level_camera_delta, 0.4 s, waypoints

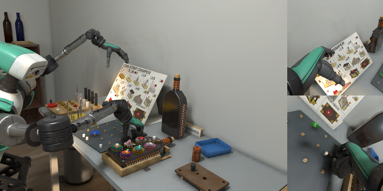R -33 547 1061, 0 100 0, 67 0 74, 11, tips 18 29 107, 17 65 108, 7 44 74, -10 40 66, -21 39 60. L -139 259 1438, 28 93 -23, -92 19 -34, 96, tips 15 12 123, 21 -106 124, 4 -106 125, -13 -107 122, -28 -104 102. Base. Camera 555, 1 30 95, 100 -4 0

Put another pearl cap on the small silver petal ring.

R500500500500500500492t500505500i501495500m500500500r500500500l500500500 L500500500 B500500500
